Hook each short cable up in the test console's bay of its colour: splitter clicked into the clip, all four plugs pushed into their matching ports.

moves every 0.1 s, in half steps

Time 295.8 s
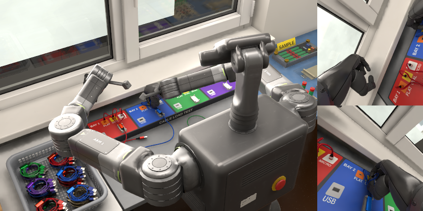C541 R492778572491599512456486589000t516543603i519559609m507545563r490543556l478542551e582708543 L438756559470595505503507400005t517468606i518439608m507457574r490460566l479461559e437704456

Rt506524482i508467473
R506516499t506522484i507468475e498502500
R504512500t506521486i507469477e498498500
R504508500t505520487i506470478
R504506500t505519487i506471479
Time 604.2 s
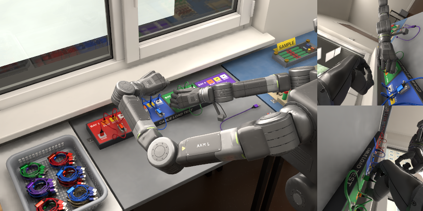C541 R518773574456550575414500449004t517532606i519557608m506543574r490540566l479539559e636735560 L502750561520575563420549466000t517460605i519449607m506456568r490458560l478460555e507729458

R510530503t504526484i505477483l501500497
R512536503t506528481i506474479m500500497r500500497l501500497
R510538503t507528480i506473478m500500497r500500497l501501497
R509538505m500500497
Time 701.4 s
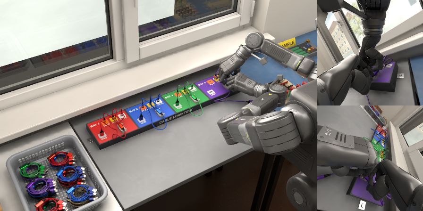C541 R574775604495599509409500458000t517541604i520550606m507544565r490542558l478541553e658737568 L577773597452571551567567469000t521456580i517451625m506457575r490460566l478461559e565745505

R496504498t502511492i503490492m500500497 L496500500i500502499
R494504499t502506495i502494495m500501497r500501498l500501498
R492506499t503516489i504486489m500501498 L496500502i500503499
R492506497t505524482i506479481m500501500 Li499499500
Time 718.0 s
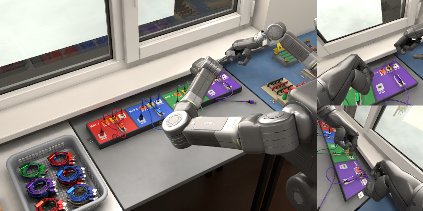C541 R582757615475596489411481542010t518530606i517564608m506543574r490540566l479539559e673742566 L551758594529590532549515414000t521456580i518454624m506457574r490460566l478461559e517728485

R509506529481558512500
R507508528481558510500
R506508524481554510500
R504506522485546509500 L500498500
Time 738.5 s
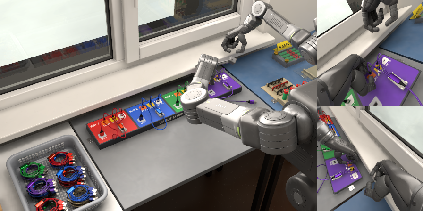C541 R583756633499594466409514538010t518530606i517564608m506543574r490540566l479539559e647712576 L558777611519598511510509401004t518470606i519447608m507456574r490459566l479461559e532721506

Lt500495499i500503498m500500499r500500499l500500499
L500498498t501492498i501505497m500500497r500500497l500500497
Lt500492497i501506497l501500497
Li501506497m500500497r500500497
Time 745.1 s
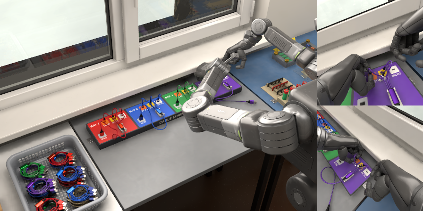C541 R583768619498591458419523553010t518530606i517564608m506543574r490540566l479539559e656731571 L556777611522594528559510420000t518465607i520449608m507455563r489457556l478458551e533728503

L502502498
hold
hold
L500502496t503485492i502513491
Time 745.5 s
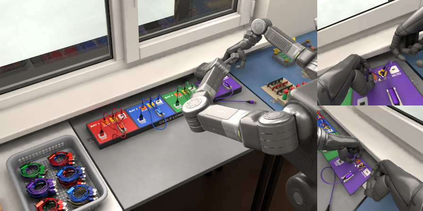C541 R583768619498591458419523553010t518530606i517564608m506543574r490540566l479539559e656731571 L556777611521594528559510420000t518465606i520449608m507455563r490457556l478458551e533728503

L499504494t504476484i504520483m500500501r500500501
L500506496t505471478i506524477
L502508498
L500512496t505470478i506525477r500499499
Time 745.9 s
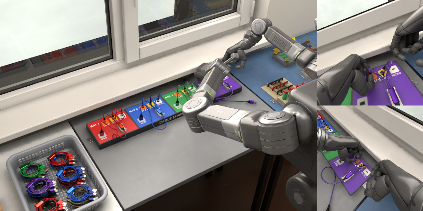C541 R583768619498591458419523553010t518530606i517564608m506543574r490540566l479539559e656731571 L556777611522593528559511420000t518465607i519449608m507455563r490457557l478458551e533728503

L497514494m500500499
L499518494
L500520496
L500522496
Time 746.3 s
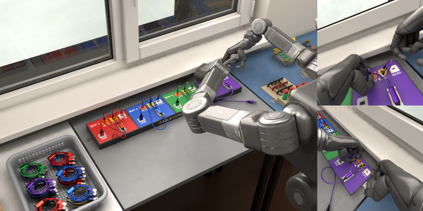C541 R583768619498591458419523553010t518530606i517564608m506543574r490540566l479539559e656731571 L556777611522593529559511420000t518465607i519449608m507455563r490457556l478458551e533728503

L499520494
L499520494
hold
hold
L502518496
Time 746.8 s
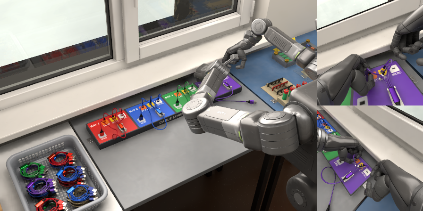C541 R583768619498591458419523553010t518530606i517564608m506543574r490540566l479539559e656731571 L556778611522593529559511420000t518464607i519448608m507455563r490457556l478458551e533729502

L504518498
L506518499
L506520499
L504522498t504471478
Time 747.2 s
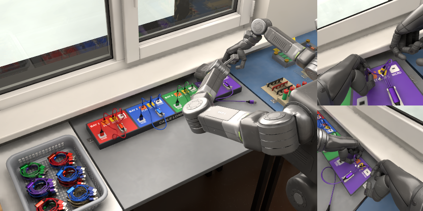C541 R583768619498591458419523553010t518530606i517564608m506543574r490540566l479539559e656731571 L556778611522593529559511420000t518464606i519448608m507455563r490457556l478458551e534729503

L502524496
L504524496
L504526496
hold
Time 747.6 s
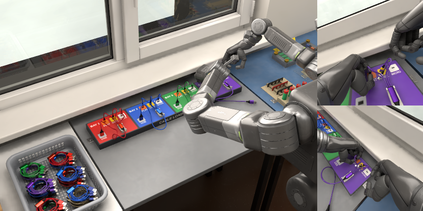C541 R583768619498591458419523553010t518530606i517564608m506543574r490540566l479539559e656731571 L556779611522593529559511420000t518464606i519447608m507455563r490457556l478458551e534729503

L502520496
hold
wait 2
R500494504498504500500 L500512496t502485491i503516489
R501490510498510502500 L502506498t500500501i500501500
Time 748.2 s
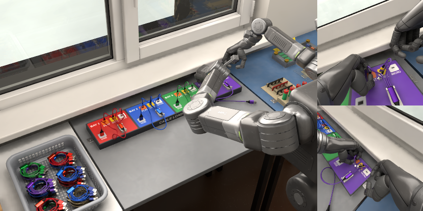C541 R583767620497590457420523555010t518530606i517564608m506543574r490540566l479539559e656730571 L556779611522593528559511420000t518464606i519448608m507455563r490457556l478458551e534729503

R500486516496514502500 L502500498t500501500i500499500
R500484520496516502500 L502494498t500502500i500498500
R500480524494520505500 L497482494t500503500i500497500
R502478526494524505500 L493468493500500502500t500503500i500497500
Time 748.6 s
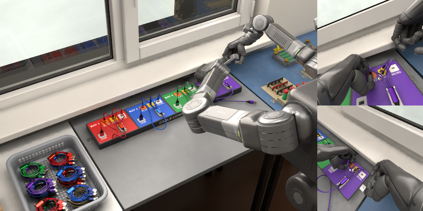C541 R582764625489589455427523564010t518530606i517564608m506543574r490540566l479539559e655729572 L556777611521594528559510420002t518466606i519445608m507455563r490457556l478458551e534729503

R503476528494526505500 L495452492493506509500t500504500i499493499m500501504r500502503l500501501
R501476530492526505500 L502444498486514519500t500501501i499494500m500501506r500501503l501503503
R501478530492526505500 L513444507479522532500i499496500r500502507l501502505e512438541
R500480526494524505500 L521452514476526540500t500498500m499500506
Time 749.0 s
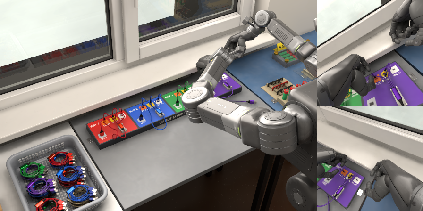C541 R582760631478586454439525575010t518530606i517564608m506543574r490540566l479539559e655726574 L556767611508599515548510413006t518468607i518439608m507456568r490459561l479461555e533721507

R500480524494522505500 L530464519474530547500t500499500m499500506r500500504l500500502
R502482520496518502500 L536482521475530551500r500500502l500500502
R501486514496514502500 L538506523477528550500r500500502
R499488510498512502500 L536522521480524546500m500500501
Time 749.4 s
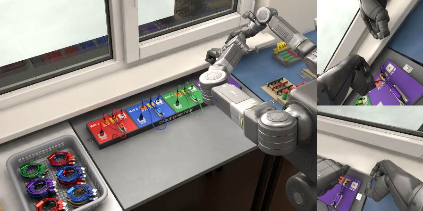C541 R582757636470583454448526581010t518530606i517564608m506543574r490540566l479539559e654723575 L562766615474597500525506404005t518467606i518439608m506456573r490459564l478461558e546712518

L525532512489516533500r500500502l501500502
R500496498500502500500 L510530503496508516500m500500501r500501501
L500532498
L498530498
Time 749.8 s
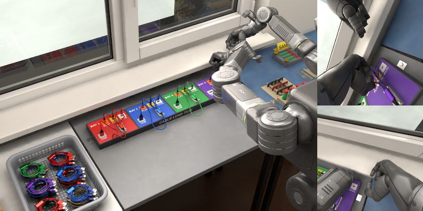C541 R582756636469583454449526582010t518530606i517564608m506543574r490540566l479539559e654723575 L564772617463593497519505402005t518467606i518439608m506457574r490460566l479461559e557713521

L502526498500502498500
L504518498500504496500
L502510496500504496500
hold
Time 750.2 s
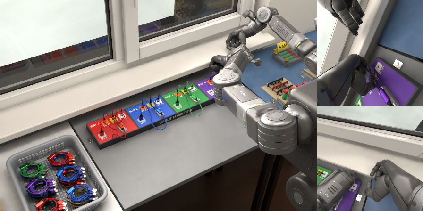C541 R582756636469583454449526582010t518530606i517564608m506543574r490540566l479539559e654723575 L564776617465594498517504402005t518467606i518439608m506457574r490460566l479461559e558715521

hold
hold
hold
hold
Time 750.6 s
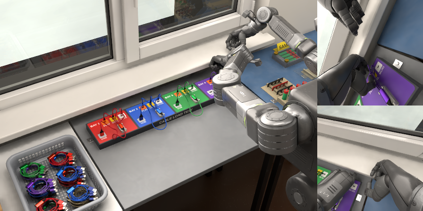C541 R582757636469583454449526582010t518530606i517564608m506543574r490540566l479539559e654723575 L564776617465594498517504402005t518467606i518439608m506457574r490460566l479461559e557715521

L500498496t499500500
hold
hold
R511502487496496500500 L500500496499504494500
R522508478490490503500 L500500498501508488500
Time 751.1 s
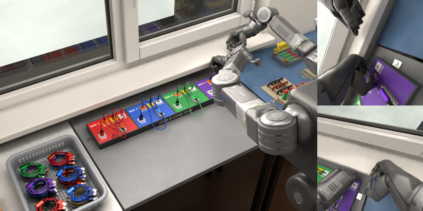C541 R584757635469582452448528581010t518530606i517564608m506543574r490540566l479539559e655724575 L565777617468595498516503401005t517467606i518439608m506457574r490460566l479461559e557716520

R531516471486484503500 L500500498503510486500
R531522465484482505500 L500500498503510486500
R525532466484484505500 L500500498503510486500t501500500e481498494
R515540468484486503500 L498500498503510486500
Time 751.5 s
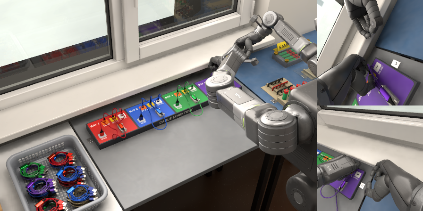C541 R589763628473575440438534571010t518530606i517564608m506543574r490540566l479539559e658727574 L565777617477597502509504400005t517467606i518439608m506457574r490460566l479461559e552716519

R509546469486486503500
R505548471488486503500 L498498496500502496500
R506542475490488503500 L500498498
R504534480490492503500
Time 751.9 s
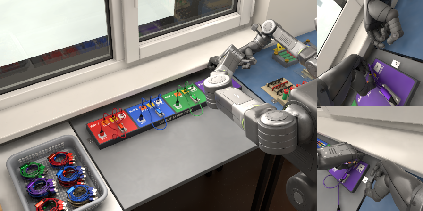C541 R591772623477569432431538562010t518530606i517564608m506543574r490540566l479539559e656728573 L565777617480598502507504400005t518467606i518439608m506457574r490460566l479461559e550716518

R503518486
R501504492498498500500
hold
hold
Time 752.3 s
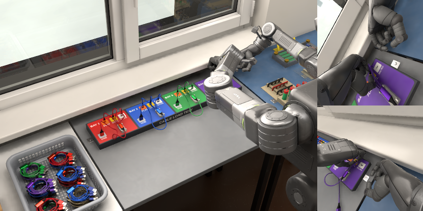C541 R591774622477568430430539560010t518530606i517564608m506543574r490540566l479539559e655728573 L565777617480598502507504400005t518467606i518439608m506457574r490460566l479461559e550716518

L500498496500496504500t499497500i500503500
L497498494501492506500t499495500i500505500
L498496496501494506500i501505500
Lt500497500i501506500
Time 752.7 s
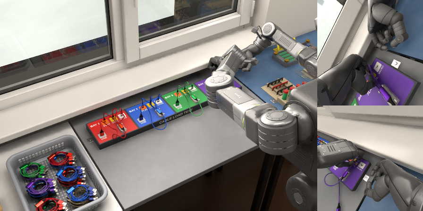C541 R591774622477568430430539560010t518530606i517564608m506543574r490540566l479539559e655728573 L565777617477597501511504401000t517465607i519442609m506457574r490460566l479461559e551716518

Lt500501499i500502499
Lt500498497i500504497m500500499r500500499l500500499
Lt501494496i501507496m500500497r500500497l500500497
Lt501492496
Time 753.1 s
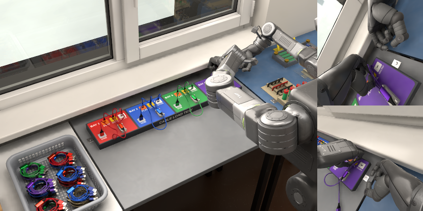C541 R591774622477568430430539560010t518530606i517564608m506543574r490540566l479539559e655728573 L565777617477597501511504401000t518466606i519446607m506457572r490460564l479461557e552716518

Li501506497m500500497r500500497
L500498498m500500497r500500497l501499498
R500498498 Li501505497m500500497l501499498
Lm500500497r500500497l501499498
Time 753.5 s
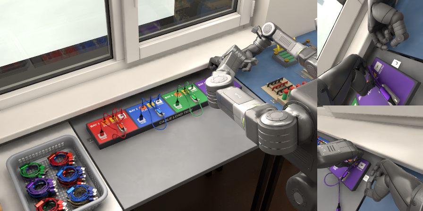C541 R591774622477568430430539560010t518530606i517564608m506543574r490540566l479539559e655727573 L565777617477597501511504401000t518465606i519446607m506456569r490460561l479460555e552716518

Lt500492496m500500497r500500497l500500498
L500498498502494498500
L500498498503480494500t500491496i501506497m500500497r500499497l500500498
L498498496505472489500t501491496m500500497l500499498
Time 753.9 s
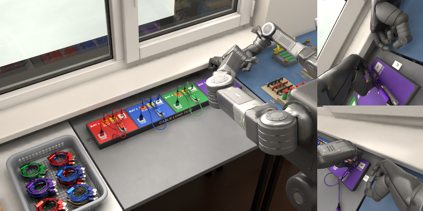C541 R591774622477568430430539560010t518530606i517564608m506543574r490540566l479539559e655727573 L565777617479598501520505402000t517465606i519447607m506456565r490460558l479460552e552716519

L498496496507470485500
L496496496508470483500i501506497m500499498r500499499l500499499
L496496496510472479500
L495498494508480481500
